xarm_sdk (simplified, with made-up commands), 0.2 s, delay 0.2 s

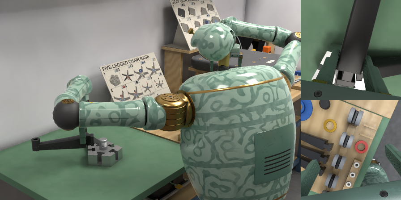R 477 -329 273, 18 -14 -97, -64 -77 0, 110. L 496 378 96, 1 -1 -100, 91 -42 1, 39. Base. Camera -883 977 758, 79 -52 -32, -55 -83 0
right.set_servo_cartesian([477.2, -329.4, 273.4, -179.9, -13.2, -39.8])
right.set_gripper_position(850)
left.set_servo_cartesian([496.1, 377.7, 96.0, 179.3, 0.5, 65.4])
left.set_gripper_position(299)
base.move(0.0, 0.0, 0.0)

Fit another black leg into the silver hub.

right.set_servo_cartesian([477.0, -329.9, 273.4, -179.9, -13.2, -39.8])
left.set_servo_cartesian([495.8, 377.3, 91.6, 179.6, -0.2, 65.4])
left.set_gripper_position(223)
base.move(-0.1, 0.1, 0.0)
